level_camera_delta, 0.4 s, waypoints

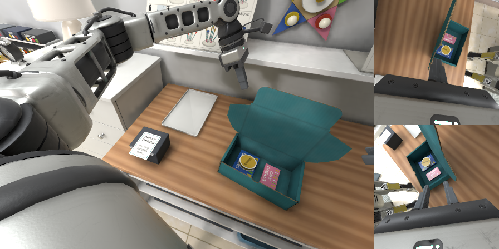R 434 314 203, -45 79 41, 79 14 60, 35. L 180 269 433, 42 88 -24, -42 -5 -90, 0. Base. Head 40 46. Camera 564, 0 72 69, 100 0 0

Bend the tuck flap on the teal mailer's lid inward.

R514508546516471502500 L567509505502518492500 B500500500
